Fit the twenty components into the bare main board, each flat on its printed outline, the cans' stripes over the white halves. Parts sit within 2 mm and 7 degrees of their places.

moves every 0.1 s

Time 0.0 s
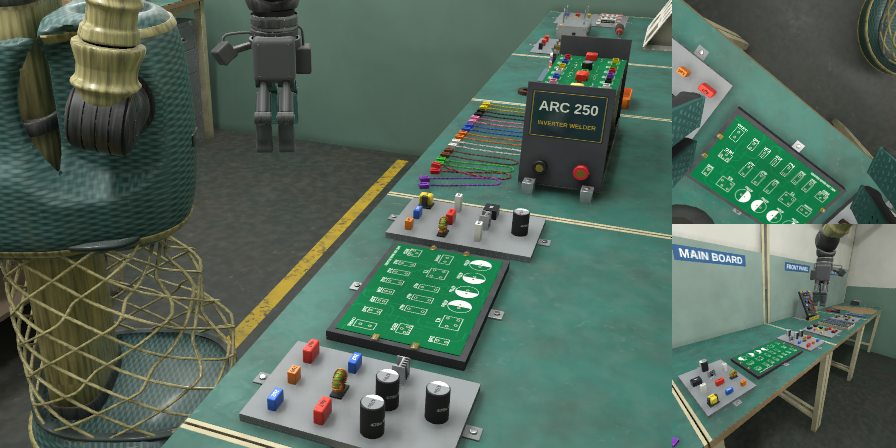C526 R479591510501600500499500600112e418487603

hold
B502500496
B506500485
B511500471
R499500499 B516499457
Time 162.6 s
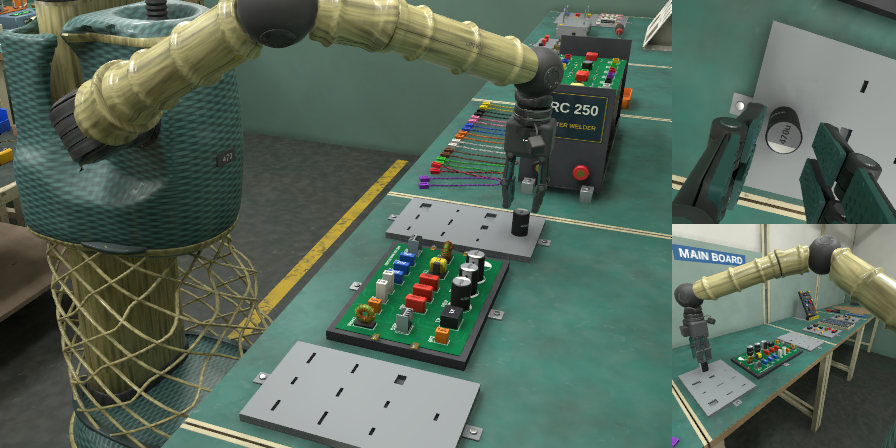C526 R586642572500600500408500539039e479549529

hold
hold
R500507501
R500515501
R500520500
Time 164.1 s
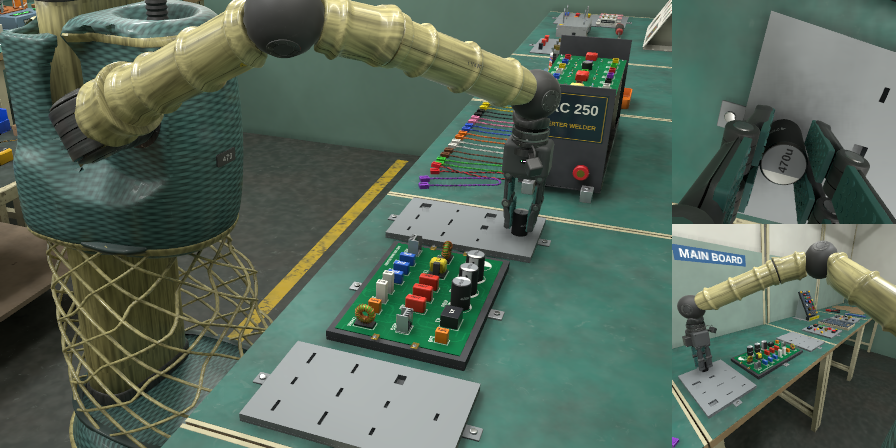C526 R586651572500600500408500539027e481553529

R500498500
R500493500e498500497
R499488499
R495485494
R490485487
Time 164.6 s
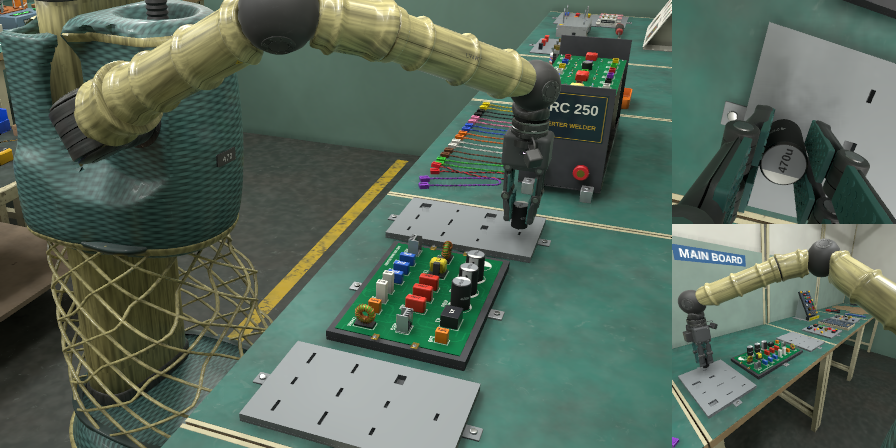C526 R585647571500600500408500539027e479551527

R481491474
R474497463e472494472
R468499456e467496466
R466500454e464496467
R468499457e465496471
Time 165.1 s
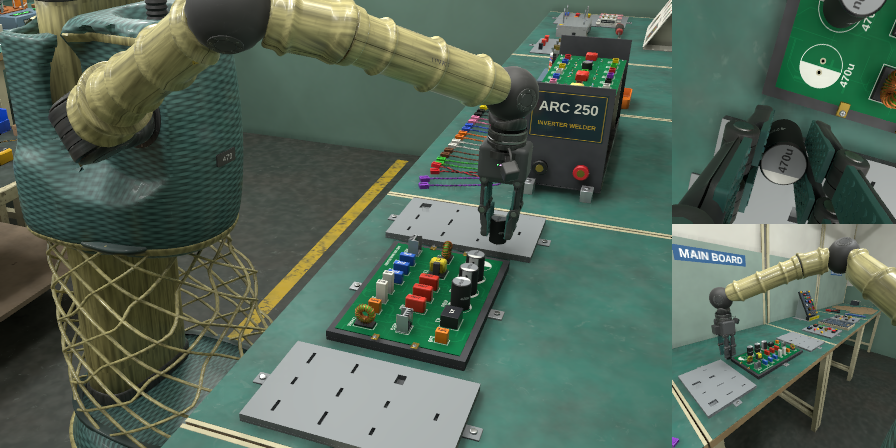C526 R571645552501600501408500539027e463547513

R472500462e470498476
R481501472e479499483
R489503484e489501490
R495505494e497502496
R499506499
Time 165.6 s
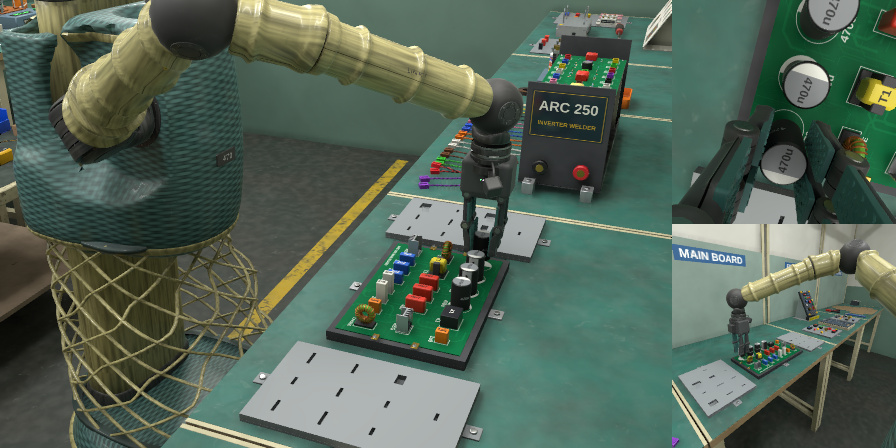C526 R561647539500600500408500539027e454547504

R500504500
hold
hold
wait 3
R501499501
hold
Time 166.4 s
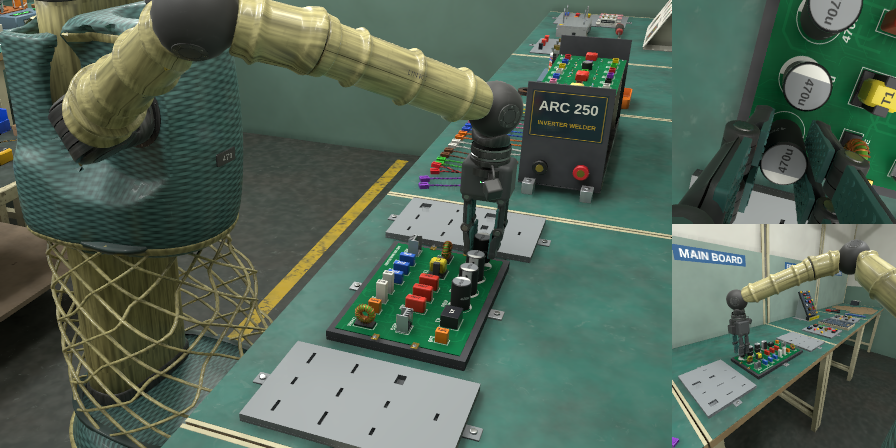C526 R562647539500600500408500539027e454548504

hold
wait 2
R500501500
R499503500
R499504500
R500505500
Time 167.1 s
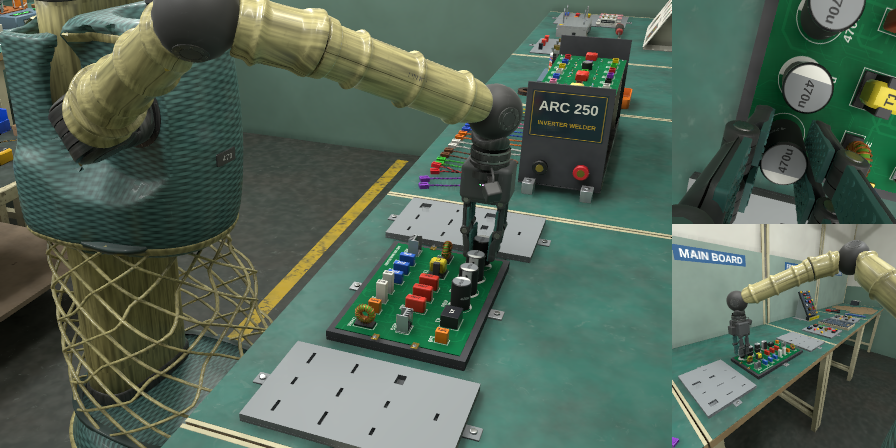C526 R561648539500600500408500539027e454548504

R500505501
R500504501
R500502500
hold
hold
R500501500500501500525
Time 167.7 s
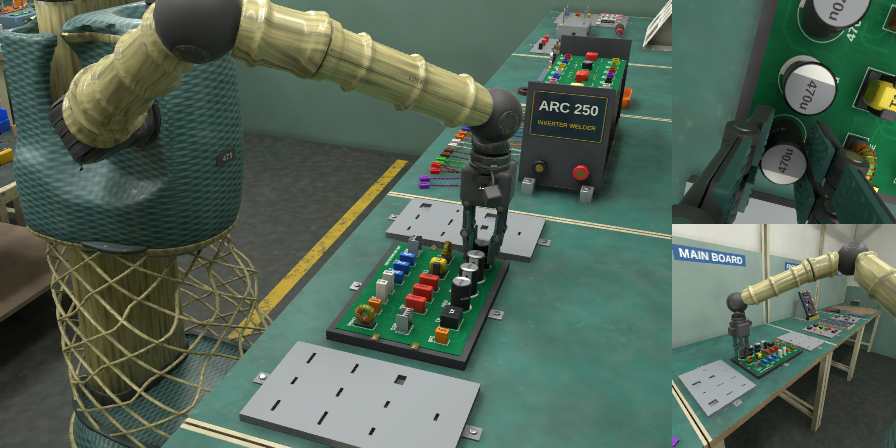C526 R562650539500600500408500539027e455549504

hold
R500501500500500500500
hold
R500496501
R500490501
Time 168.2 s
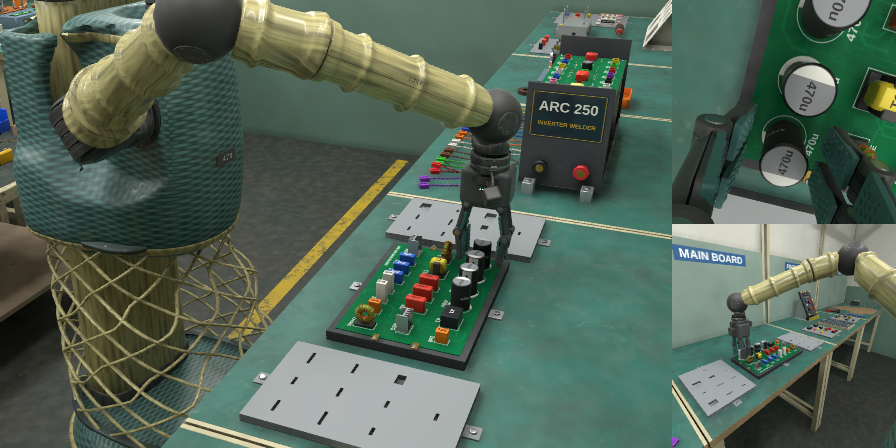C526 R562650538500600500408500539052e455548504

R500480500
R500469500e491491501
R497461502e488487501
R491459504e484483502
R483460508e479480502
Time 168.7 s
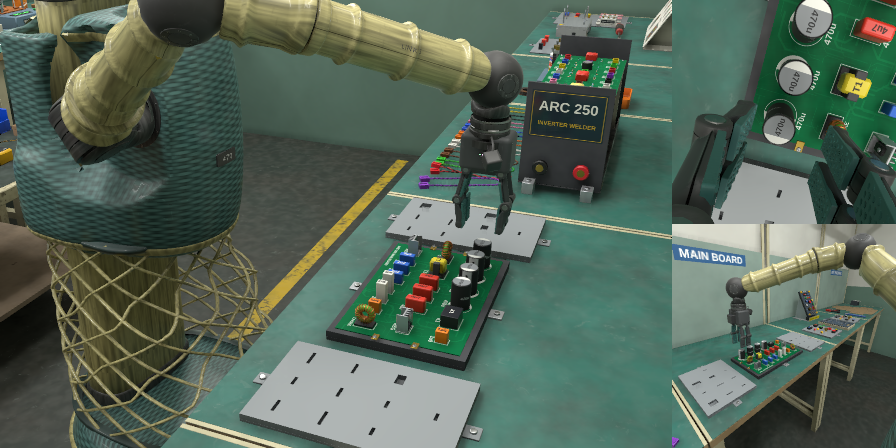C526 R560633539500600500408500539052e449542505

R475464512e474480500
R472470512
R474477511
R481485508
R488492505
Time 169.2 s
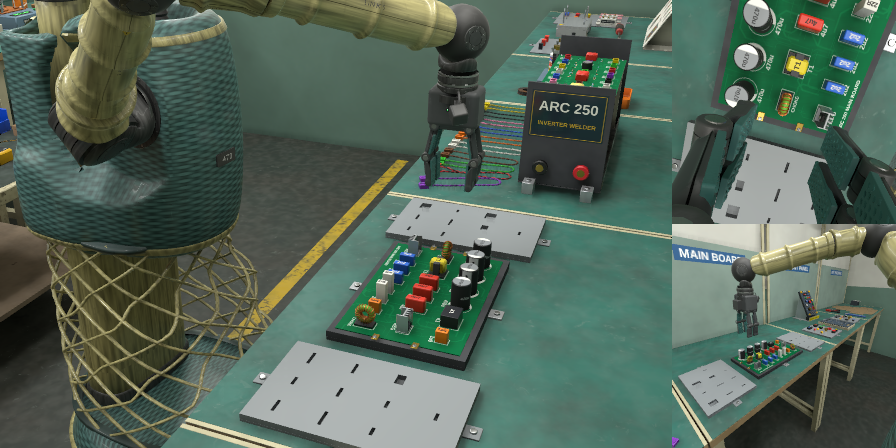C526 R547619545501600500408501539052e436533505

R494497503
hold
hold
hold
hold
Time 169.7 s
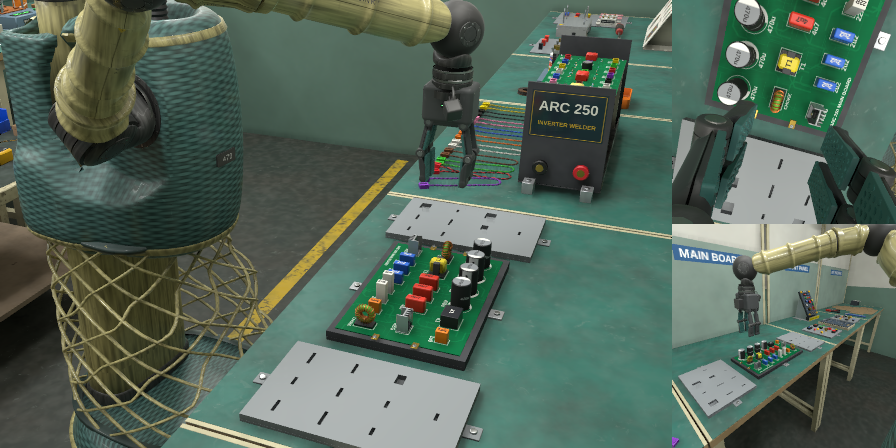C526 R545618545500600500408500539052e435532505

hold
hold
R500499500
hold
hold
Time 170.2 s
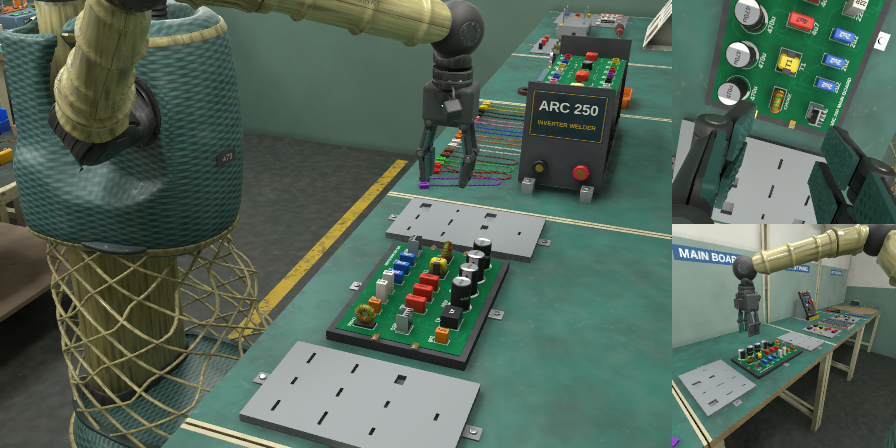C526 R545618545500600500408500539052e435532505

done
